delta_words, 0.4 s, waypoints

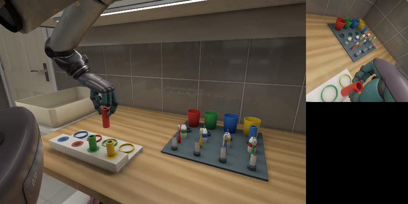R -167 199 558, 1 100 0, 100 -1 -5, 16, tips 15 30 124, 20 61 125, 4 61 126, -10 40 66, -21 39 59. Base. Camera 351, -1 29 96, 100 3 0

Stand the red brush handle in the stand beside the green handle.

R left 106 down 22 near 11 tipaway 0 close 15t500507498i500495499m500497499r500500501l501500501 B500500500
